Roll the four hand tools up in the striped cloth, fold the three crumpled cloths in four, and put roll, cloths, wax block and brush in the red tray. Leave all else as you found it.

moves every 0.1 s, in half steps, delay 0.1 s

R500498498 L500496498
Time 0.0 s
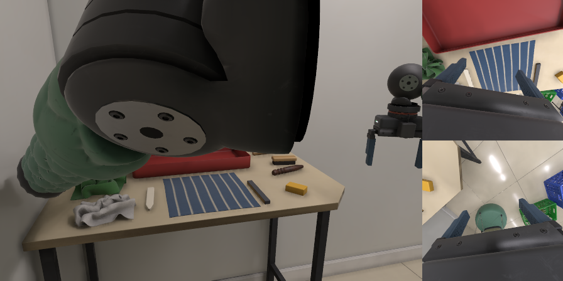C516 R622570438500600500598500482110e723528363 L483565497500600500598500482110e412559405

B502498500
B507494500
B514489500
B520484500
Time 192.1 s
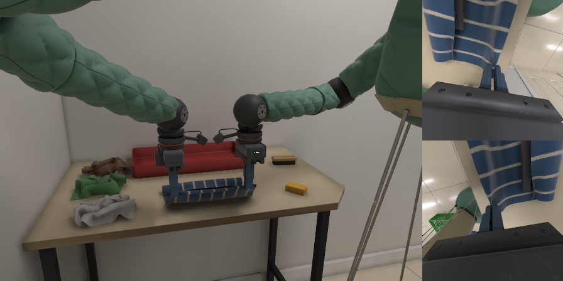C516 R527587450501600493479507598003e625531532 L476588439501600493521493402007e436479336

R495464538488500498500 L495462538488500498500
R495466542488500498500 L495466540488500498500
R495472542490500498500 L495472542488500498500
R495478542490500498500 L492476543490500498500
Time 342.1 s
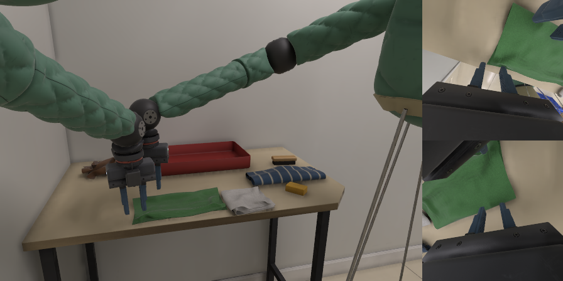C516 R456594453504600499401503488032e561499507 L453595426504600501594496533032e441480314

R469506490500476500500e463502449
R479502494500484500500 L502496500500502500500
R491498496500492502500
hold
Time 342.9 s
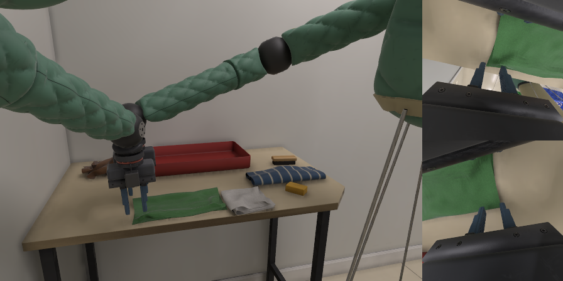C516 R449596451504600499404503472032e556499501 L453596426504600502596496527032e441481315

R494524497498504500500 L502522500502504502500
R496522497498504500500 L502520502504504503500e497508518
R500514500 L502514502502504500500e497506518
R502506498 L504508501
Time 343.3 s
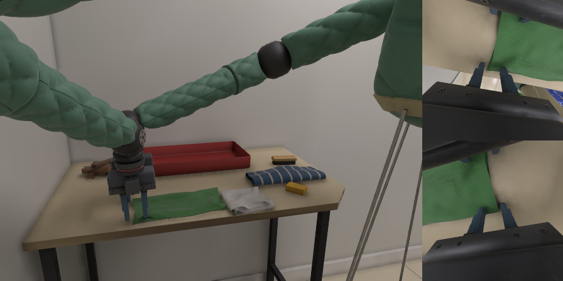C516 R447601451504600498403504475035e556502498 L453601427503600503597496524035e440482317

R502504498 L504504499
R502504498 L502504498
R502502500
hold
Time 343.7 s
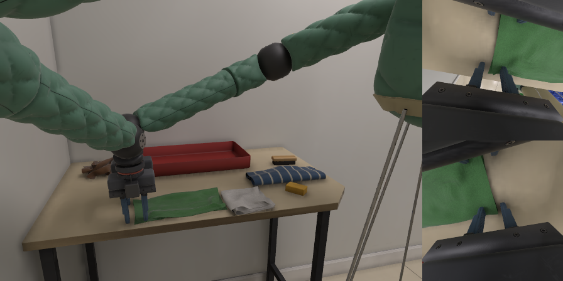C516 R447603451504600498403503475035e555503497 L453603427503600503597496524035e441482317

hold
hold
R504498499500500500494 L502500498500500502494
L504500499
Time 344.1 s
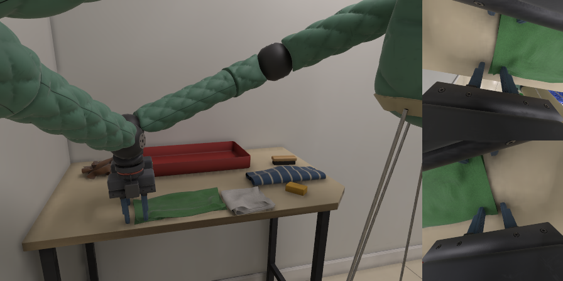C516 R447603451504600498403504475034e555503497 L453603427503600504597496524035e441482317

hold
hold
hold
hold
hold
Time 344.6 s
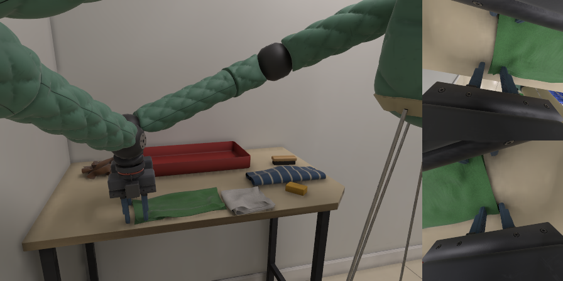C516 R447603451504600498403504475029e555503497 L453603427503600504597496524029e441482317

hold
R504500499500500502495 L502502498500500500495
hold
L502500498500498502497
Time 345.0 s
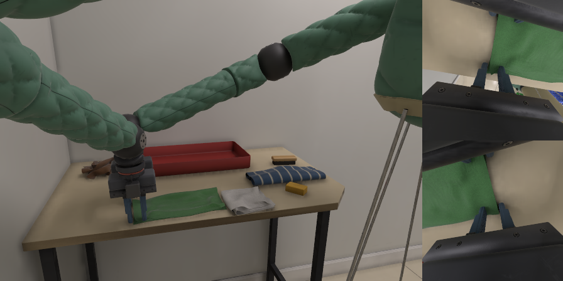C516 R447603451504600498403503475029e556503497 L453603427504600504597496524024e441482317

R504500501
hold
hold
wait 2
L502502498498500500503
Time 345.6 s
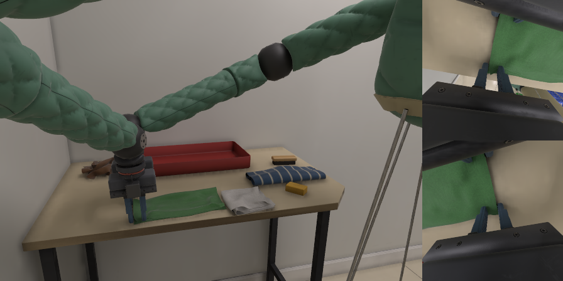C516 R447603451504600498403503475024e556503497 L453603427503600504597496524021e441483317

hold
hold
L500500498500500502500
L502500498500500502497
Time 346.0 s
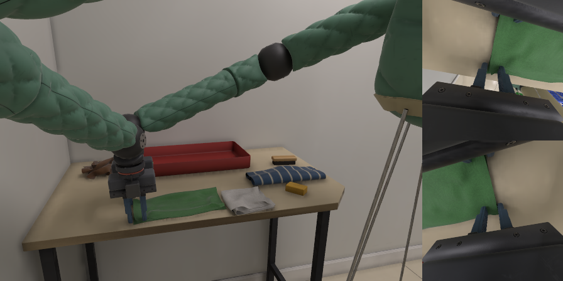C516 R447603451504600498403503475024e556503497 L453603427503600503597496524025e441483317

hold
hold
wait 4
L502502498500500500503
hold
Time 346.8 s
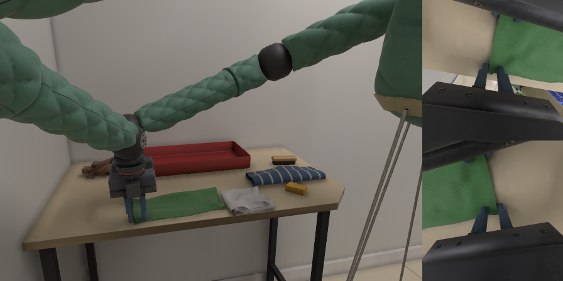C516 R447603451504600498403503475024e556503497 L453603427504600504597496524022e441483317

hold
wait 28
R504500501500500500495 L502500498500500502494
hold
L504502499
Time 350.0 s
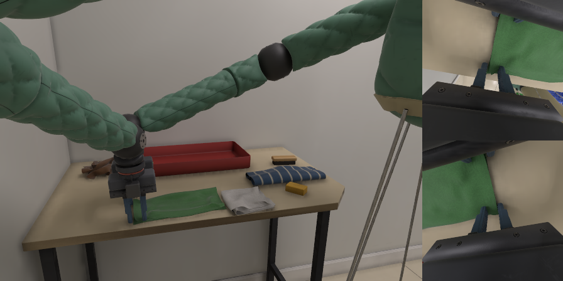C516 R447603451504600498403504475019e556503497 L453603427503600504597496524022e441483317

R504500499500500500497
L502502498500500500497
hold
hold
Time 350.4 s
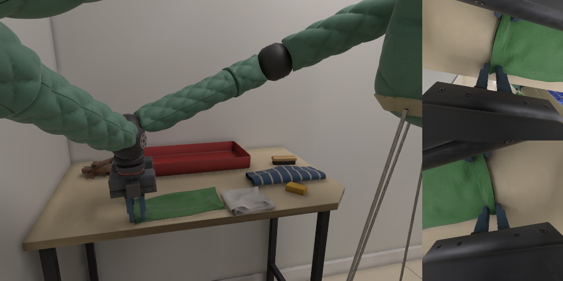C516 R447603451504600498403504475017e556503497 L453603427504600504597496524017e441483317

R504500499500500502497 L502502498498500502496
hold
R504500501500500500497 L502502498
R504500501500500500493
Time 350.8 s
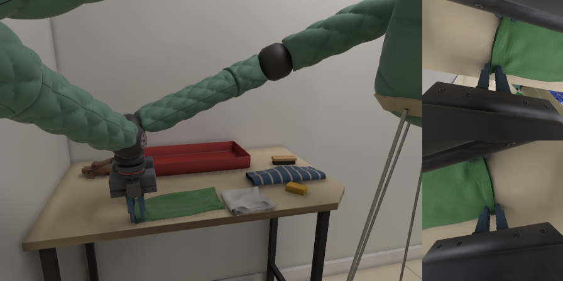C516 R448603451504600498403504475012e556503497 L454602427503600503597496524013e441483317

R504500501500500500494 L502502498500500500493
R504500501500500500495 L504502499500500500493
R504500499500502500495 L504502499500500502495
R506498501500502502495
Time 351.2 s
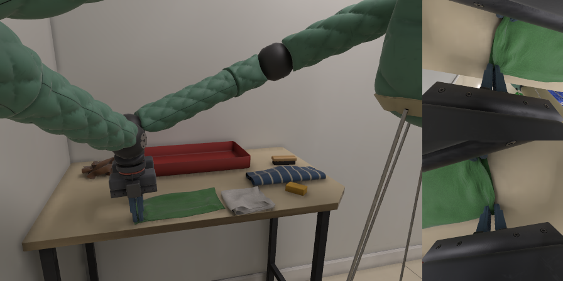C516 R448603451504600499403504476010e556503498 L454602427503600504597496524004e441483317

hold
hold
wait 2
R506490501 L506494499
R508482501 L506486499
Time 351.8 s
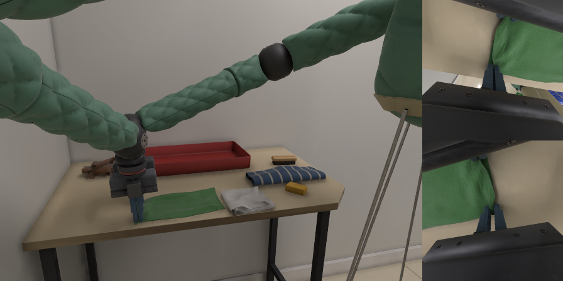C516 R448602451504600498403503476010e557503499 L454602427503600503597496524002e441483317

R508478501 L506480501
R506478499 L508478501
R506476499 L508478499
R506478499e488494490 L506480499
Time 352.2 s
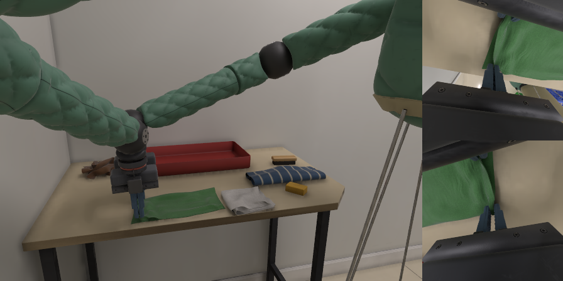C516 R449599451504600498403503476010e557501502 L455599427503600503597496524002e441481316

R506486501e488496488 L506486501
hold
hold
hold
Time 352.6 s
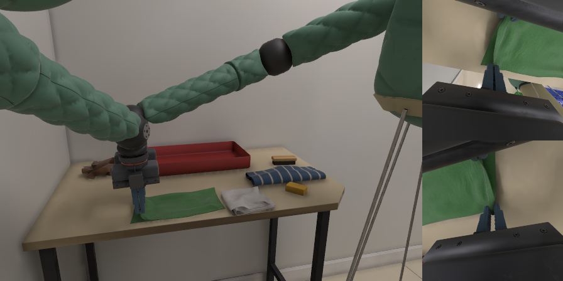C516 R450597451504600498403503476010e557499502 L455597427503600503597496524002e441481316

R500504498 L502504498
R500512498 L503510496
R500516498 L503512496
R498514500500498500500 L502512498500500500514
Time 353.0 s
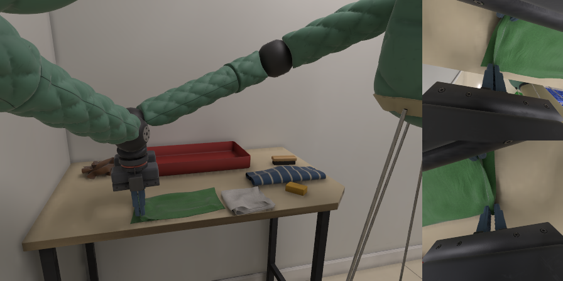C516 R449599451504600498403503476010e557500501 L455599427503600503597496524002e441481316

R498508500 L502508498
L500502498
hold
R504496499 L502496500500500500516
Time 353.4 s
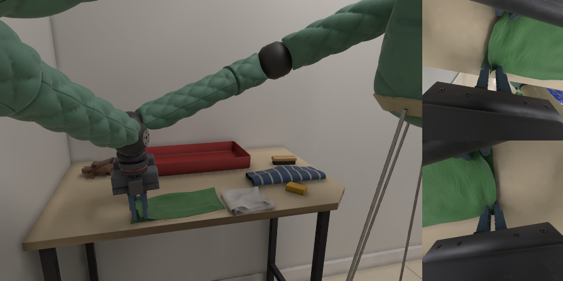C516 R448601451504600498403503475010e557502500 L455601427503600503597496524016e441482316

hold
L502498498
hold
hold
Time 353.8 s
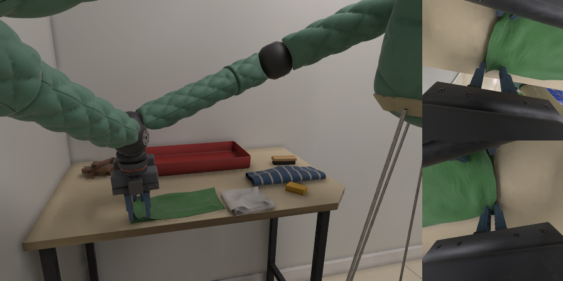C516 R449601451504600498403503475010e557502500 L455601427503600503597496524032e441482316

hold
L502500500
L504506499
L506508499498500500500
L504508499
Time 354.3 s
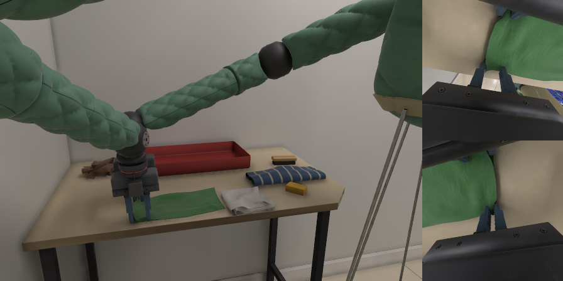C516 R449601451504600498403503475010e557502500 L455602427504600503597496524032e441483317

hold
hold
L504502499500500500496
hold
hold
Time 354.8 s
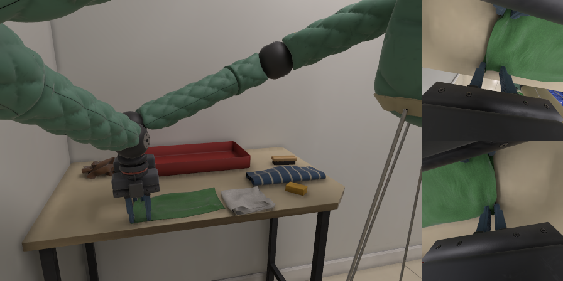C516 R449601451504600498403503475010e557502499 L455602427503600502597496524032e441483317

hold
hold
hold
L504502499500500500495
hold
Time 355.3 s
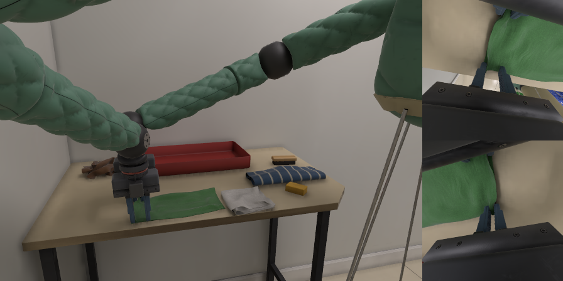C516 R449601451504600498403503475010e557502499 L455603427503600502597496524023e441483317

L504502499500500500495
L506502499
L506502499500500500497
hold
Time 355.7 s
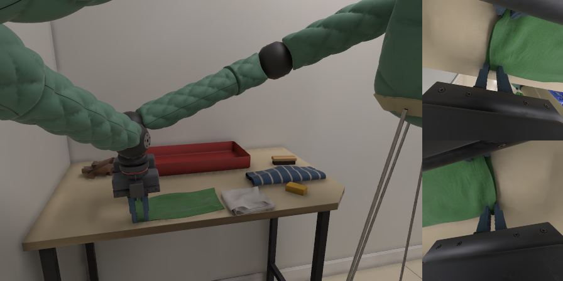C516 R449601451504600498403503475010e557502499 L456603427503600502597497524016e441483317

hold
L504502499500500498497
hold
L504502499500500500497
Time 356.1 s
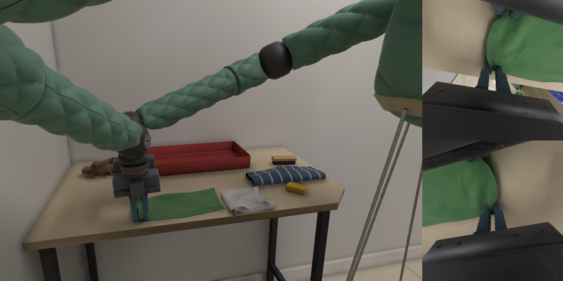C516 R449601451504600498403503475010e557502499 L456603427503600502597496524014e441483317

hold
L504502499500500500494
L504502499500500500494
L504502499
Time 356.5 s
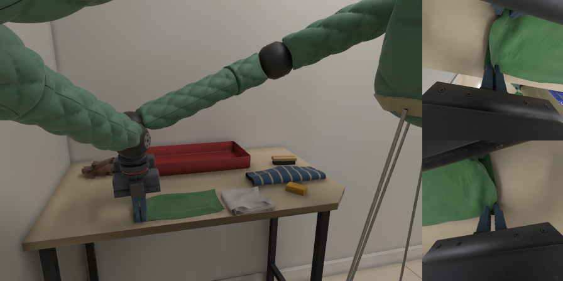C516 R449601451504600498403503475010e557502499 L456603427503600503597496524003e441483317

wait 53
R504492501 L506494501
R506486501 L508486501
R508482501 L508480501500500500495
R508482499 L506476501
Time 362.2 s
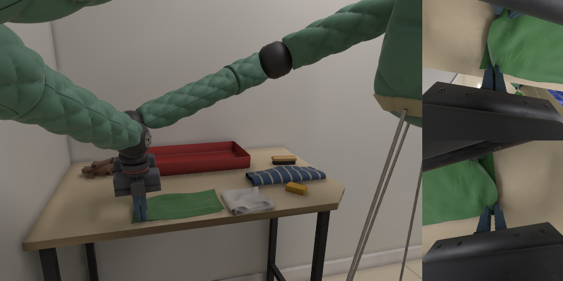C516 R449600451504600498403503475010e557501501 L456601427503600502597496524002e441483317

R508482499 L506476501502500500500
R508484501 L506480501
L504486501
L504494501
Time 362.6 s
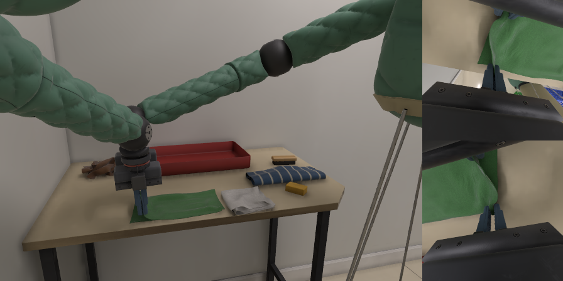C516 R450597452504600498403503475010e558500503 L457597427503600503597496524002e441481316

Le496498513
hold
hold
R502490500 L498500500500502500500
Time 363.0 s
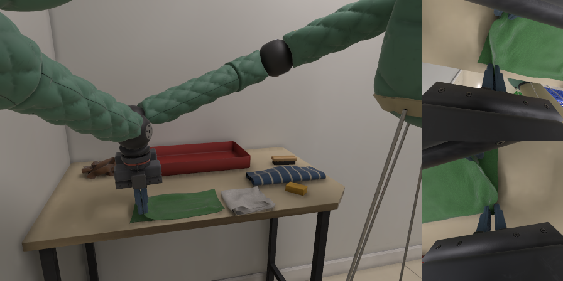C516 R450597452504600498403503475010e558500503 L457597428504600503597496524002e440481316

R500486500 L492506499500504498500
R500486500 L490508498498504498500
R500488500 L492508499498504498519
R500488502 L492506499
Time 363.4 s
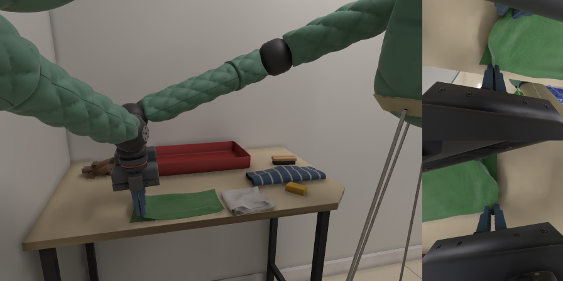C516 R450595452504600498403503475010e557499503 L455599427505600503598494521002e440481317

R500488502 L492502499500500500536
L494500499
L496500499
L498500498
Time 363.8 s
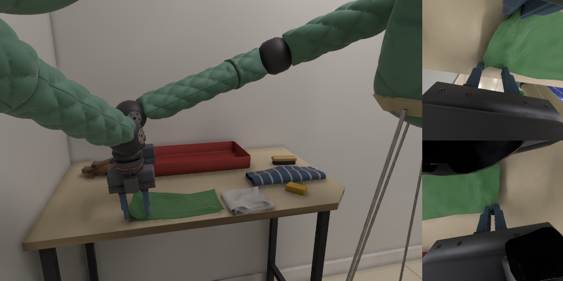C516 R449594452504600498403503475010e557498503 L453600427506600503598494521041e440481317

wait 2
L502496500
hold
L502502500
L500508500
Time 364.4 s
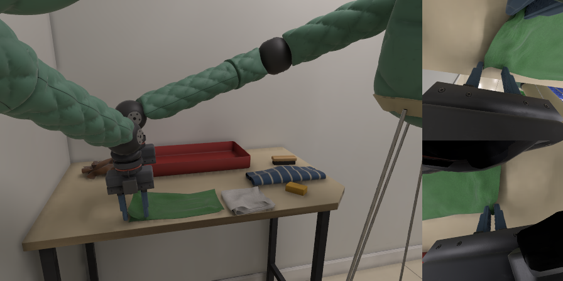C516 R449594452504600498403503475010e557498503 L453600427506600503598494521041e440482317

L498508500
L500508500
L502504500
hold
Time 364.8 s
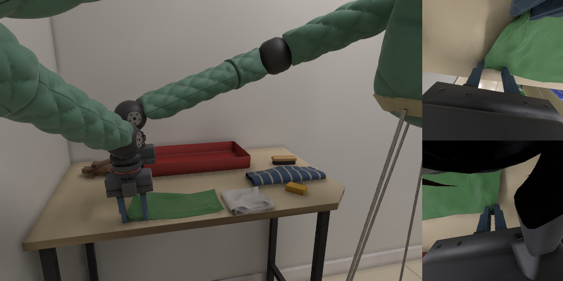C516 R449594452504600498403503475010e557498503 L452603427505600502598494521041e440482318

hold
L504500501500500500494
L506500501500500498490
L508500501501500496490
L508500501503502496490
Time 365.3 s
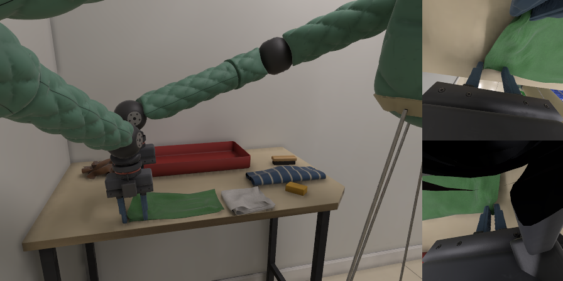C516 R449594452504600498403503475010e557498503 L452603427506600502598494521032e440483318

L508500501503502496490
L510500502501500496490
L510500500501500496490
L508500499501500496490
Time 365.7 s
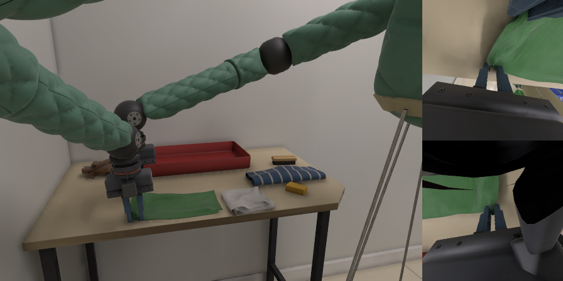C516 R449594452504600498403503475010e557498503 L453603428509600503597491520013e440483318

L506500499500500498494
L506500499500500498495
hold
L507500497
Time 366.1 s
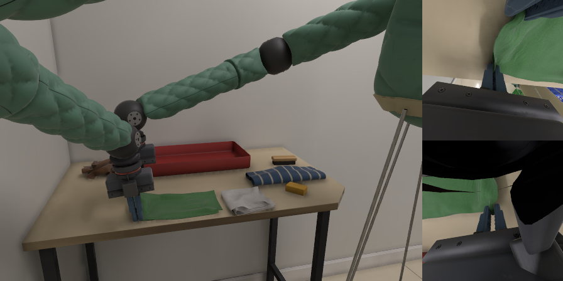C516 R449594452504600498403503475010e557498503 L454603428510599504597489520003e440483318

hold
hold
hold
L504490499499498504500
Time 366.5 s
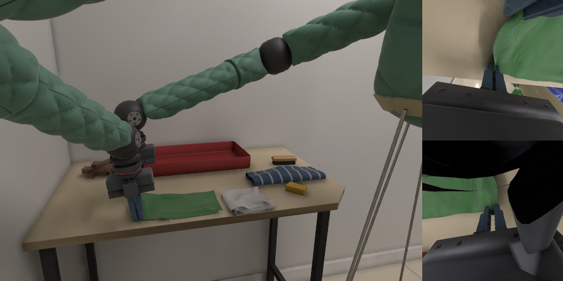C516 R449594452504600498403503475010e557498503 L454603428510599504597489520003e441483318

L506480499499498506500
L508474499499498506500
L508472499499496506500
L508474499499496506500
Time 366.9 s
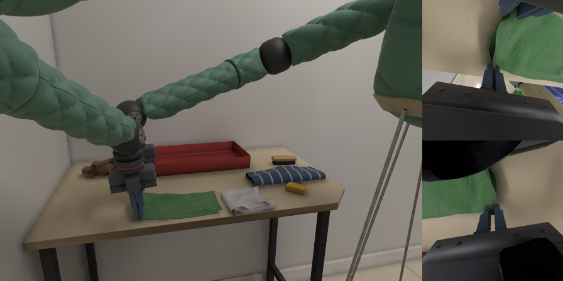C516 R449594452504600498403503475010e557498503 L455598428506600503597493523003e440481316

L506476499499498506500
L504484501
L504492501502500502500
hold
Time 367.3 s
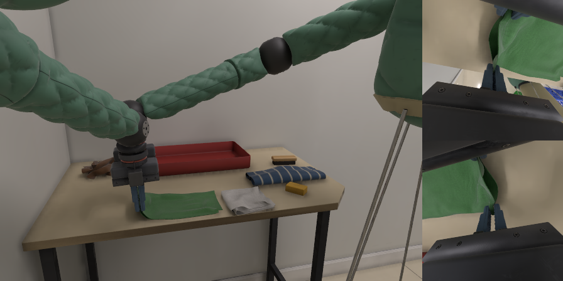C516 R449594452504600498403503475010e557498503 L455595428503600504597496524003e441480315

hold
R514486502499502504500 L514486502497500504500
R527474507499502506500e514490525 L526472505497502506500
R543460512498504510500e526482545 L541456507496504509500
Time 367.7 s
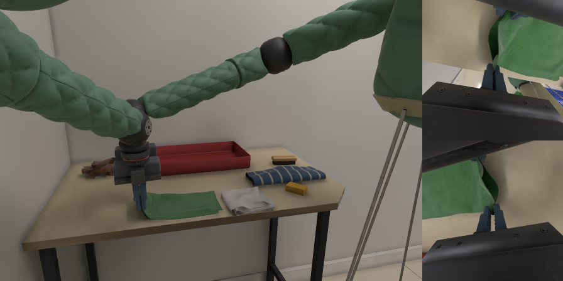C516 R451591453502600498403501476010e560497508 L458593428501600503597498523003e440480316

R552452514498504512500 L551448509496504513500
R556454514498504514500 L555450510496502513500
R557460512498502512500 L553456510496502513500e492502531
R555466512498502512500 L551462511498502514500e491502537
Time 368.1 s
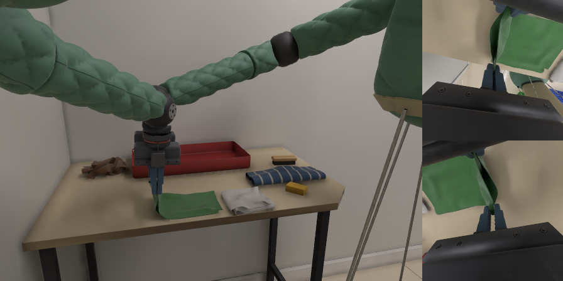C516 R463582456492600497403491479010e571492523 L469582431491600500597509521003e439479320

R557470512498500514500 L555470512498500514500
R560484515496500513500 L559486511496500513500
R560500515495500515500 L559500513495500515500
R564520516497500518500 L563520513497500518500
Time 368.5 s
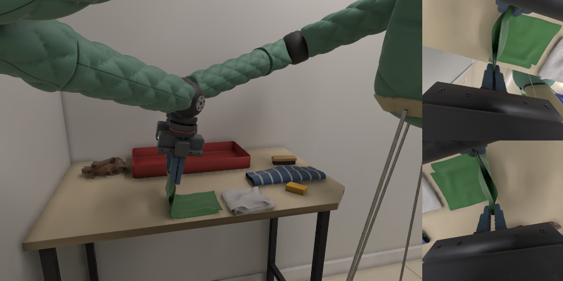C516 R476579459480598494404480480010e585492535 L481579433480598497596520520003e438484330

R567536514496500520500e571530533 L565534514496500520500
R567542514494500519500 L563542513496500522500
R559538513495500517500 L557540512496500520500
R557542510497500518500 L553542510495500517500e515550576
